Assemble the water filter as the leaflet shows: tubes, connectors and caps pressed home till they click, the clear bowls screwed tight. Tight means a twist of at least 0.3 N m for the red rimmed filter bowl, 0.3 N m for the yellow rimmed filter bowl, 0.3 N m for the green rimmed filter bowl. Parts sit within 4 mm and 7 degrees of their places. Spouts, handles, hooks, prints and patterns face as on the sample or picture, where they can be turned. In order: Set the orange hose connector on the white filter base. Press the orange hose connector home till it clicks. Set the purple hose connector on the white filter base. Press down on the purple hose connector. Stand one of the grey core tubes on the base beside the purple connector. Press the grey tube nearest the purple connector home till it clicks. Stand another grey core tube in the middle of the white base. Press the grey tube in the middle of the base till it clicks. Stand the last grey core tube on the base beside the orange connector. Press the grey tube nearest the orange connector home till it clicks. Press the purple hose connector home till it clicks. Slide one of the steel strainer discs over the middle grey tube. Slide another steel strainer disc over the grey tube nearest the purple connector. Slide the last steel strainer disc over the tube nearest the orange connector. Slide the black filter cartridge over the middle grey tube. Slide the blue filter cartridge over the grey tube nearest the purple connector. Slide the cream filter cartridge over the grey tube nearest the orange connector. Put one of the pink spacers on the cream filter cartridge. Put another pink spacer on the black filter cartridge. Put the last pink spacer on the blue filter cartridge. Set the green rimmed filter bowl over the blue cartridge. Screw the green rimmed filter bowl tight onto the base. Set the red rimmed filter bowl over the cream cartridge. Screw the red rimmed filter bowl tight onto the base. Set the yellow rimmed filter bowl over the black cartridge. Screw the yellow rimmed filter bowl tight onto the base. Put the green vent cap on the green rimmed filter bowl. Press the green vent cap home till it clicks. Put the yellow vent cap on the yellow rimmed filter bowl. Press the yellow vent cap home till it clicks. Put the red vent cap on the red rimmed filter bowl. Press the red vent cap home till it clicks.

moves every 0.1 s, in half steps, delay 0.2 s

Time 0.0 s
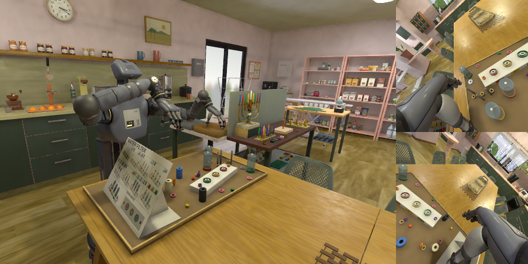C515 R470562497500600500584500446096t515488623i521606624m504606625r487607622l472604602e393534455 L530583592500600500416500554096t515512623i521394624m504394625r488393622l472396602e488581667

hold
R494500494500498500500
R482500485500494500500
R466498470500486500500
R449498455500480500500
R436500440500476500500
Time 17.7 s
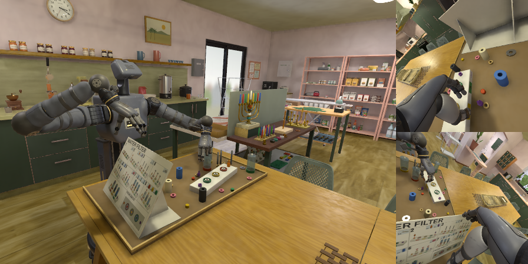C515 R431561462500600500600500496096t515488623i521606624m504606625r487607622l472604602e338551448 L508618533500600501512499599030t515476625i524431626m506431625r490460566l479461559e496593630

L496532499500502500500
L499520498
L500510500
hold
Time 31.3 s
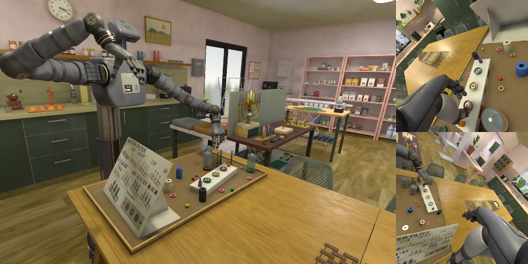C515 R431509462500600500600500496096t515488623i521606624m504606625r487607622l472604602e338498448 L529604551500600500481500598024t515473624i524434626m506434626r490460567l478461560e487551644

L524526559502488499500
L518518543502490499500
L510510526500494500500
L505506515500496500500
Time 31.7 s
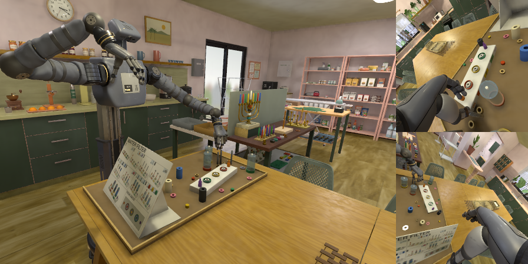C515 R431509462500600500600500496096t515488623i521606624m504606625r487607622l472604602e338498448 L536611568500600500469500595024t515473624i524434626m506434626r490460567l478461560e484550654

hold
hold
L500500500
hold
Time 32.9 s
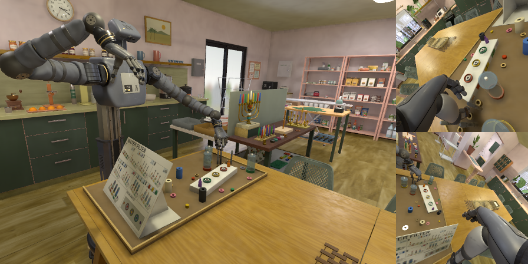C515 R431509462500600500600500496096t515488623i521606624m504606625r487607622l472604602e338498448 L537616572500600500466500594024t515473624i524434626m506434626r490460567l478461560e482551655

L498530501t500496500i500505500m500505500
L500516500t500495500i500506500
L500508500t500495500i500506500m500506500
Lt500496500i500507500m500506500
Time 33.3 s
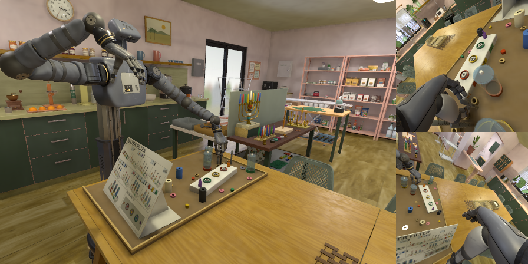C515 R431509462500600500600500496096t515488623i521606624m504606625r487607622l472604602e338498448 L537624572500600500466500594020t515471624i524436626m506436626r490460567l478461560e481554653

Lt500496500i500506500m500506500
Lt500496500i500507499m500506499
Lt500496500i500507499m500506499
Lt500499500i500504500m500503500
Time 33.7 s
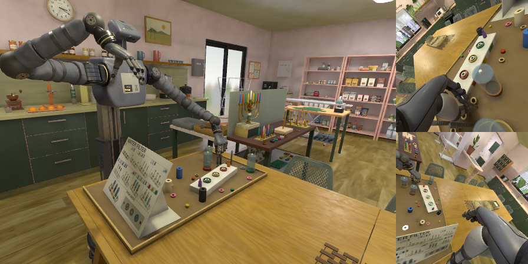C515 R431509462500600500600500496096t515488623i521606624m504606625r487607622l472604602e338498448 L537625571500600500466500594007t515466624i524444626m506443626r490460567l478461560e481555652

Lt500495498i499502499m500502499r500500499l500500499
L500498500t501490497i499502499m500503498r500500497l501500497
L500486500
L500468500t500490497i499504498m500505498r500500497l501499497
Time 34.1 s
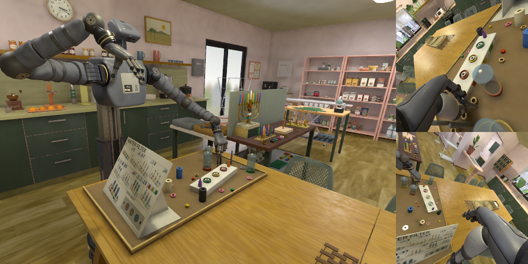C515 R431509462500600500600500496096t515488623i521606624m504606625r487607622l472604602e338498448 L537625572500600500466500594004t515465624i524447626m506446626r490460566l478461560e481555652

L499448496t500492498i499505498r500500497l501499497
L495438487r500500497e514474514
L488444462r500500497l500500498
L479456435r500500497l500500498
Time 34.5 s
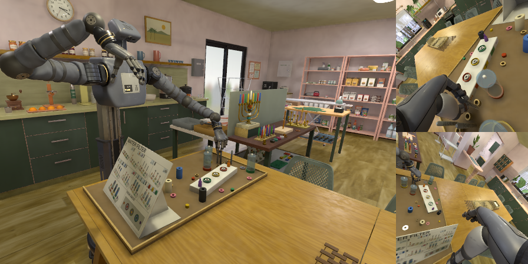C515 R431509462500600500600500496096t515488623i521606624m504606625r487607622l472604602e338498448 L537617571500600500466500594003t516464624i524447625m506445626r490460562l479460556e482552654

L470474411
L467486399t500491497r500499497l500499498
L467492391
L465492393
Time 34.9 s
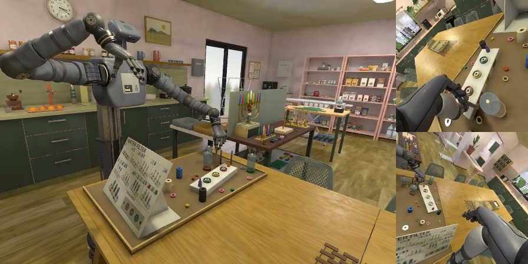C515 R431509462500600500600500496096t515488623i521606624m504606625r487607622l472604602e338498448 L533609559500600500466500594002t516464624i524447625m506445626r490460559l479460554e485551649

L465492393r499499499l500499499
L465492393
L465492393
L466492395r500499499
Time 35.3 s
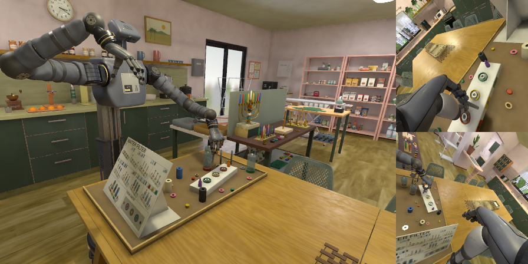C515 R431509462500600500600500496096t515488623i521606624m504606625r487607622l472604602e338498448 L525607533499600500466500594002t516463624i524447625m506445626r490459557l478459552e487556632

L469496403
L474498416
L479510444
L489520470
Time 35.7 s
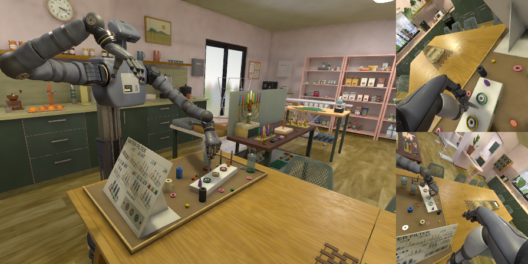C515 R431509462500600500600500496096t515488623i521606624m504606625r487607622l472604602e338498448 L519606514499600500466500594002t516463624i524447625m506445626r490458556l478458551e486557612

L497522491
L499514498
L501508502
hold
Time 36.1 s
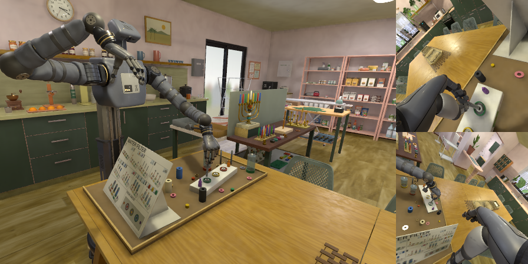C515 R431509462500600500600500496096t515488623i521606624m504606625r487607622l472604602e338498448 L516610505500600500466500594002t516463624i524447625m506445626r490458556l478458551e483558604

hold
hold
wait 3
L498502501497500499500
L499506503497500497500
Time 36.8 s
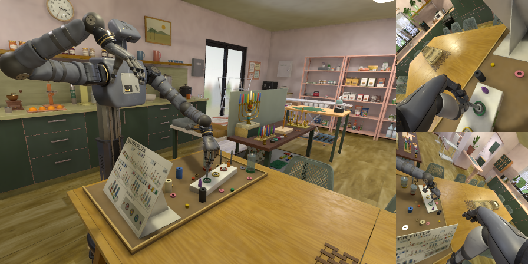C515 R431509462500600500600500496096t515488623i521606624m504606625r487607622l472604602e338498448 L516610505500600500466500594002t516463624i524447625m506445626r490458556l478458551e483558604

L499510503496500495500
L501510502496500495500
L501508502
L501508502
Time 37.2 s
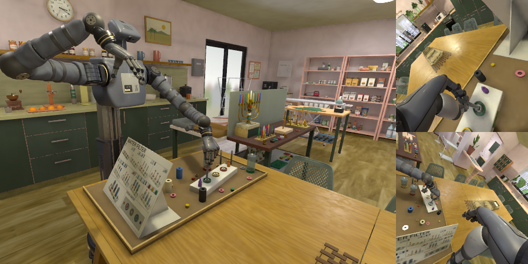C515 R431509462500600500600500496096t515488623i521606624m504606625r487607622l472604602e338498448 L516612506502600498466503594002t516463624i524447625m506445626r490458556l478458551e482559605

L501510502
L500510500
L500512500
L498512501
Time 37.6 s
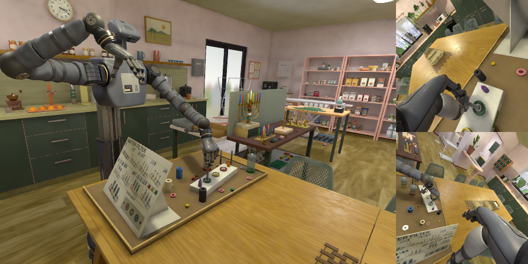C515 R431509462500600500600500496096t515488623i521606624m504606625r487607622l472604602e338498448 L516614506503600497466504594002t516463624i524447625m506445626r490458556l478458551e482560606

L498508501
hold
hold
Lt500494498i499503499m500504498
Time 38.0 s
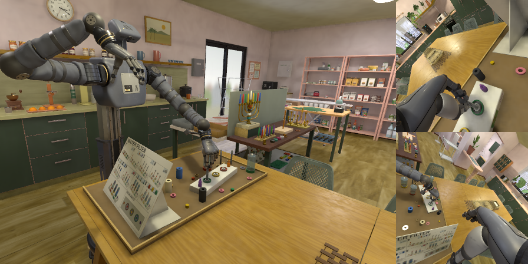C515 R431509462500600500600500496096t515488623i521606624m504606625r487607622l472604602e338498448 L516616506503600497466504594002t516463624i524447625m506445626r490458556l478458551e481561605

Lt500498499i500501499m500501499
Lt500501500i500499500m500499500
Lt500502500i500498500m500498500
Lt500503500i500496500m500497500
Lt500504500i500496500m500496500
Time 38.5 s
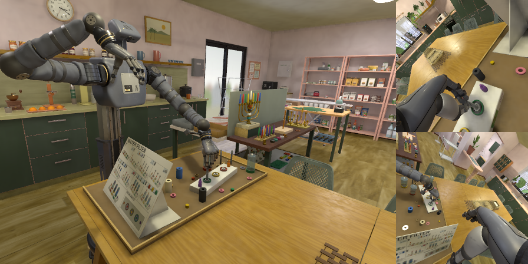C515 R431509462500600500600500496096t515488623i521606624m504606625r487607622l472604602e338498448 L516616506503600497466504594004t516465624i524447625m506445626r490458556l478458551e481561605

Lt500507500i500488500m500489500r500500503l500501501
Lt500505500i499488500m500489499r500501504l501503503
Li499489499m500490499r500502507l501502505
Li499493499l500501503
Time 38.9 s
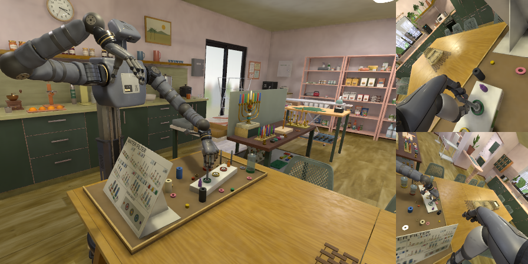C515 R431509462500600500600500496096t515488623i521606624m504606625r487607622l472604602e338498448 L516616506503600497466504594014t515469624i524441625m506439626r490458557l478459552e481561605

L500498500r500500504l500500502
L500488500i500499500m499500500r500500502l500500502
L500474500i500501501m500502500r500500502e512488504
L501460497501500502500i500503501m500503500
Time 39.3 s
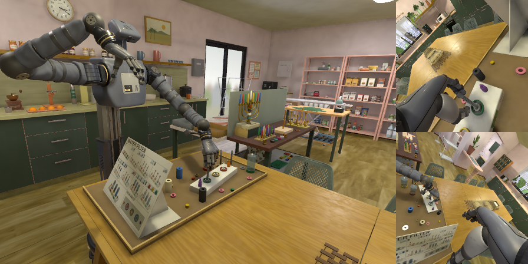C515 R431509462500600500600500496096t515488623i521606624m504606625r487607622l472604602e338498448 L516616506503600497466504594028t515472624i523429624m506430625r490460563l478461556e481561605

L504454492503500503500i500504501m500503501r500500501l501500502
L508470480504500505500i500504500m500503500r500500501
L511496471504500505500i500503500m500502500
L508516480l500500501
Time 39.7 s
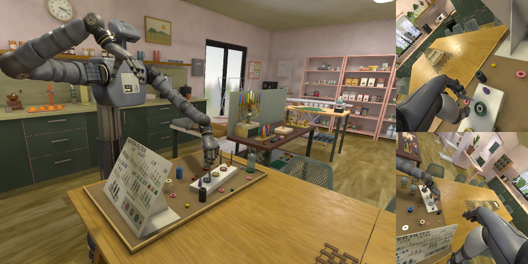C515 R431509462500600500600500496096t515488623i521606624m504606625r487607622l472604602e338498448 L517608505502600498466503594026t515472624i523431625m506432625r490460565l478461558e484558605

L501522496
L498524507
L497522510
L497522510
